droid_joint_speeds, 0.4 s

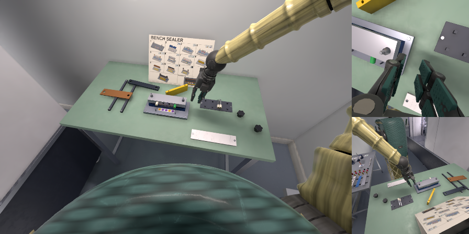R joints 134 27 24 117 -52 -28 59, 666 -148 128, 6 23 -97, -22 -94 -24, 28. Torso joints 716. Base. Head -3 54. Camera 124 -5 695, 59 -3 -81, -5 -100 0

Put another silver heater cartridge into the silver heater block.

[-0.01, 0.60, -0.13, -0.03, -0.06, -0.08, -0.49, 0.75, 0.001, 0.000, 0.000, 0.000, 0.00, 0.00]
